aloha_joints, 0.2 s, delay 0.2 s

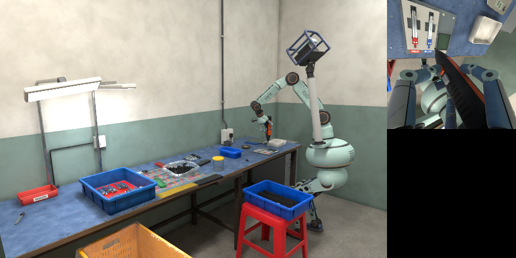R joints -34 22 104 -26 75 155, 337 138 210, -16 -51 -84, -25 -81 54, 42, tips 0 -31 146, 25 12 146, -26 13 146. Torso joints 186. Base. Camera -822 2045 622, 73 -66 -18, -67 -74 -3
[-0.594, 0.378, 1.807, -0.454, 1.312, 2.711, 0.30, 0.000, -0.031, 0.146, 0.025, 0.012, 0.146, -0.026, 0.013, 0.146, 0.186, 0.000, 0.000, 0.000]

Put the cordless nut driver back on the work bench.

[-0.596, 0.378, 1.805, -0.453, 1.315, 2.711, 0.19, 0.000, -0.029, 0.145, 0.017, 0.012, 0.144, -0.017, 0.011, 0.144, 0.186, 0.084, 0.012, 0.003]
